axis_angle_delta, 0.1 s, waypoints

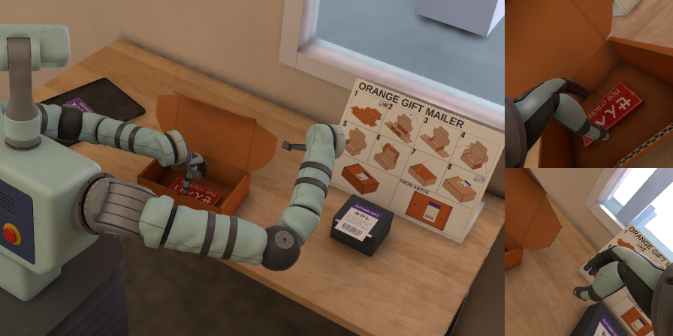R 584 -374 186, 2 18 -98, 96 28 7, 35, tips 12 16 104, 17 63 105, 3 63 106. L 479 -101 56, 0 0 -100, -100 -10 0, 72, tips 12 3 104, 18 -81 105, 4 -81 105. Base. Camera -668 -924 1323, 66 37 -65, 54 -84 6

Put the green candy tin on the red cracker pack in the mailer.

right position: 0.0 0.0 0.0; rotation: -0.91 -0.21 0.35 0.4; gripper: 3.5; thumb: 0.0 0.0 0.0; index: 0.0 0.0 0.0; middle: 0.0 0.0 0.0
left position: -0.2 2.2 6.0; rotation: 0.95 0.26 0.16 0.2; gripper: 6.2; thumb: 0.0 -0.8 0.0; index: 0.0 0.5 0.0; middle: 0.0 0.4 0.0
base: 0.0 0.1 0.0
